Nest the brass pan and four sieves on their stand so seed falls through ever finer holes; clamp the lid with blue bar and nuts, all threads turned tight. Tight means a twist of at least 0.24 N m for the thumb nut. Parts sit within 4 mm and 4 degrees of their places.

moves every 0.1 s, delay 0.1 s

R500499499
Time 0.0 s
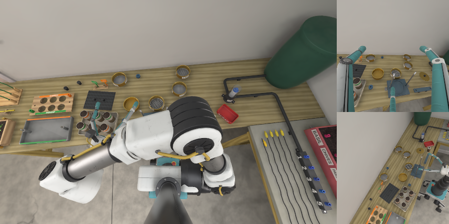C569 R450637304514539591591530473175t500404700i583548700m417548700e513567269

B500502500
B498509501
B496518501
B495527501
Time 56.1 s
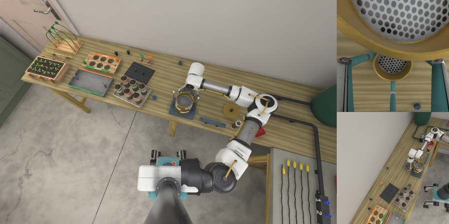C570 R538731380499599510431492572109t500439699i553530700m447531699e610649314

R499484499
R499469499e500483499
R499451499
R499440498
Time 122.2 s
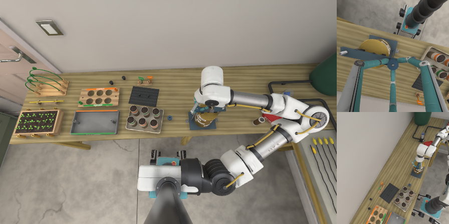C570 R541681326500600500406500535028t500480699i519510699m483510699e624619291

R498498499500568500500e502490491
R499498499500568500500
R499498499500568500500
R499499499501567500500i485492495m512491495e501489490
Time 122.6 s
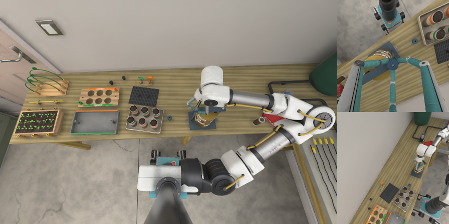C570 R541681326500600500461500592028t500480699i518510699m482510699e623615289

R499498499501567500500
R499498499501567500500
R498498499500568500500e500489490
R499498499500568500500
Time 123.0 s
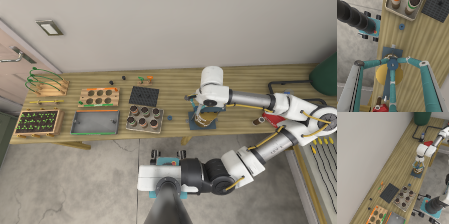C570 R541681326500600500539500592028t500480699i518510699m482510699e623611287

R499498499500568500500
R499498499501564500500e500489490
R499498499501545500500
R498498498501524500500
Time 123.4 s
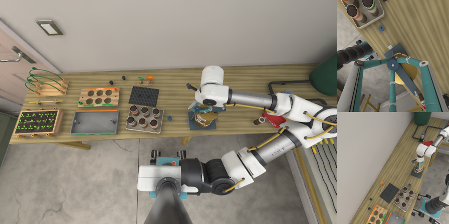C570 R541681326500600500593500536028t500480699i518510699m482510699e622606284

R498498499500508500500
hold
R499498499
hold
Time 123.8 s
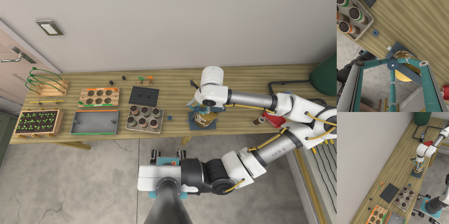C570 R541681326500600500599500515028t500480699i518510699m482510699e621604283

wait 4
R499497498500499500500t500505499i493496498m507495498
R499497498500497500500t500501500i500500501m500500501
R499498498500496500500t500499500i501500500m499501500
R499498499500492500500t500499499i501501499m499501499
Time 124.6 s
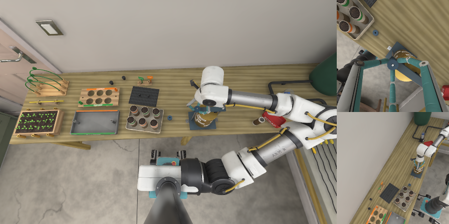C570 R541681326500600500599500517030t500479699i519511700m481510699e622605283

R499499499500475500500t500498499i501501499m498501499
R499499499500454500500t500498500i502501500m498501500e504511503
R499499499500439499500t500496500i504502500m497502500
R499499498500434499500t500496501m497502501
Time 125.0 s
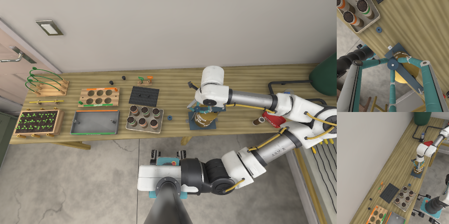C570 R541681326500600500591500542035t500477699i521512699m479511699e622606284

R498499499500433500500
R499499499500433500500e505516505
R499499499500432500500
R499499499500432499500m500501500
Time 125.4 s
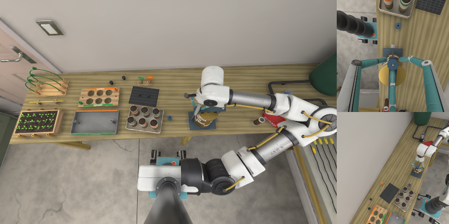C570 R541681326500600500534500594042t500473699i524514699m476513700e623611287

R498499499500432499500e504514505
R499499499500432499500
R498499499500432500500
R499499498499432500500e504515504
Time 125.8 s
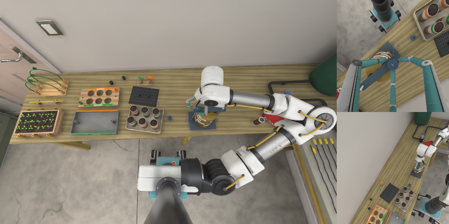C570 R541681326500600501455500589043t500473699i524514699m476514700e624615289

R499499499499433500500
R499499499500433500500e502512503
R498499499500433500500
R499499499501432499500
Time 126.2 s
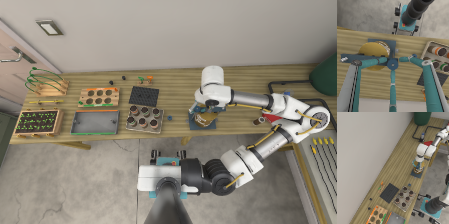C570 R541681326500600500404500529043t500473699i524514699m476514700e625620291

R499499499500432499500e503512503
R499499499500432499500
R498498499500432500500
R498499499500432500500e503512502
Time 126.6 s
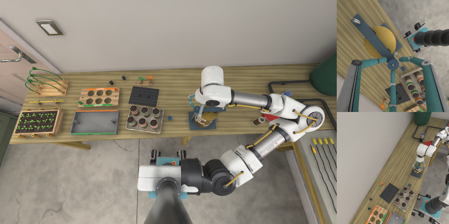C570 R541681326500600500413500451043t500473699i524514699m476514700e624623293

R499499499500432500500
R499499498500433499500
R499499498500433499500
R499499499500432500500e502515503
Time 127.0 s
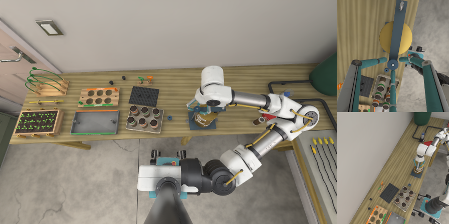C570 R541681326500600500475500403043t500473699i524514699m476514700e624627295

R498499499500432500500
R499499499500432500500
R498499499500432500500e500511503
R499499499500436500500
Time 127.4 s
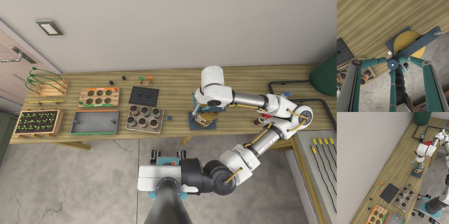C570 R541681326500600500553500415043t500473699i524514699m476514700e624632297

R499499499500455500500
hold
hold
hold
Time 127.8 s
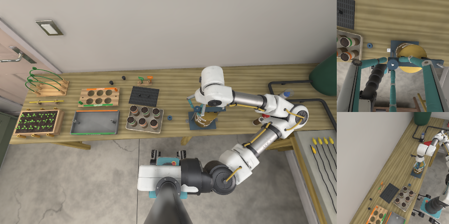C570 R541681326500600500591500459043t500473699i524514699m476514700e624635298

hold
Rt500503500i498499500m503498500
R498498499500502500500t500505500i496498500m504497500
R498498499500504500500t500505500i496498500m504497500
R498498499500508500500t500505500i496498500m505497500
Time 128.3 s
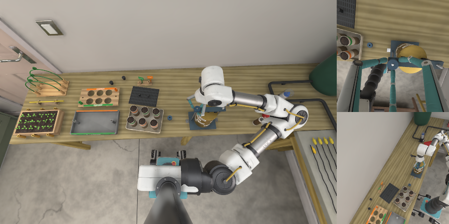C570 R541681326500600500591500460037t500476699i522513699m479512700e624635298

R499499499501526500500t500505500i496498500
R499499499501546500500t500500499i496498500m501500500
R499499499500561500500t500504499i495497499m506496498e503490492
R499500499500566500500t500511497i488493496m514491495
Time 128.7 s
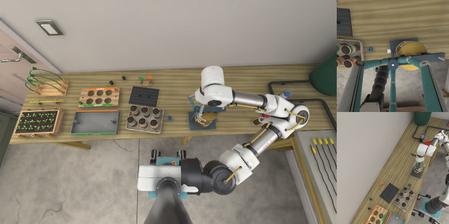C570 R541681326500600501578501437031t500479700i519511700m482511700e624634298

R499499499500567500500t500513496i485493494m515490494
R499499498500567500500i485494495e503489491
R499499498500568500500i485494495m515489494
R499499498500568500500
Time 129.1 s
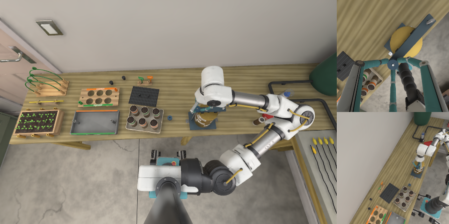C570 R541681326500600500510500401028t500480699i519510699m483511699e624629296

R499499498500568500500i484494495e502490492
R499499499500568500500t500512497m516489494
R498498499500568500500i484494495
R498499499500568500500t500513496i483493494m517488493e503490491
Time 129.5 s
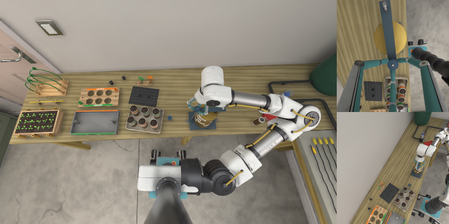C570 R541681326500600500435500424028t500480699i518510699m482510699e624625294

R498499499500568500500
R498498499500567500500i482493494m518488493
R498498499501567500500t500514496e503491491
R499499499501568500500i481492493m520487492
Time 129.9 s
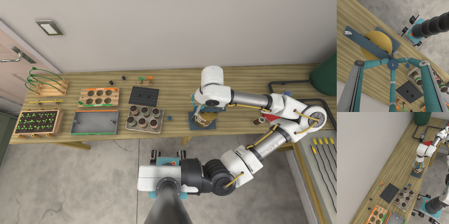C570 R541681325500600500400500495028t500480699i518510699m482510699e624621292

R498499499501568500500t500515495i480492493
R499499499500568500500e502490491
R499499499500568500500i479492493m521486492
R499498499500568500500
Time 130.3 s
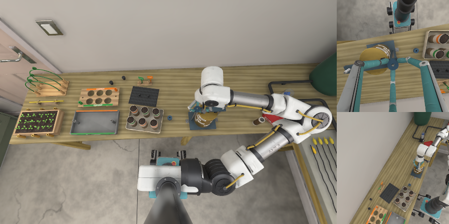C570 R541681326500600500427500569027t500481699i518510699m483510699e624617290

R499499499500568500500e501490491
R499499500500568501500
R499498499501568500500
R499498499501567500500e500489490
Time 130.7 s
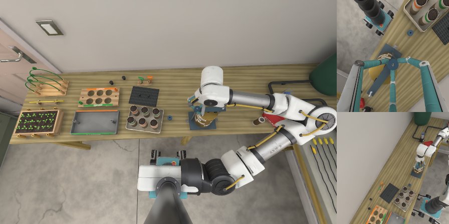C570 R541681326500600500500500600027t500481698i518510699m483510699e624613288

R499499499500567500500
R499499499500568500500
R499499499500568500500e500488490
R499498499501564500500
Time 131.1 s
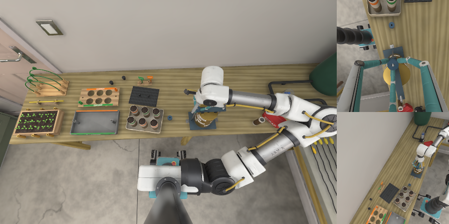C570 R541681326500600500572500569027t500481698i518510699m482510699e623608285

R499498499501545500500
R500499498501524500500
R500499499500508500500
hold
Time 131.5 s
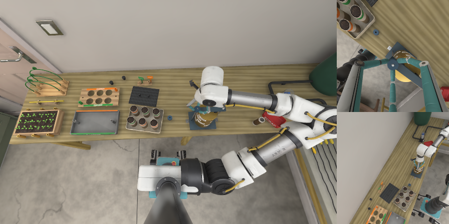C570 R541681326500600500598500517027t500480699i518510699m482510699e622605283

hold
R499498498500498500500t500511497i484495495m516489494
R499498498500497500500t500504499i495498498m506496498
R499499498500495500500t500499500i501500500m500501500
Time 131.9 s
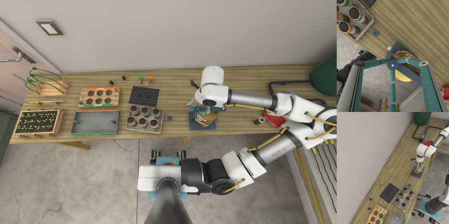C570 R542681326500600500599500516028t500480699i517510699m482510699e622605283

R499499498500492500500t500499500i501500500m499501500
R499499499500474500500t500499500i501501500m499501500
R499499499500454500500t500498500i501501500m498501500e505511503
R499499499500439500500t500495500i504502500m495503500
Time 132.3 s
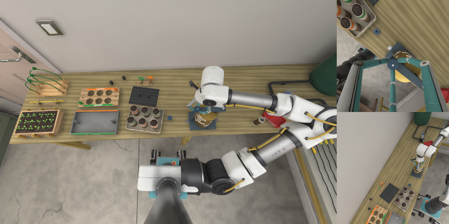C570 R542681326500600500596500527032t500478699i520511699m480511700e622606284

R499499498500434500500t500494500i504502500
R499499499500433500500t500497500e505515505
R499499499500432499500
R498498499500432499500
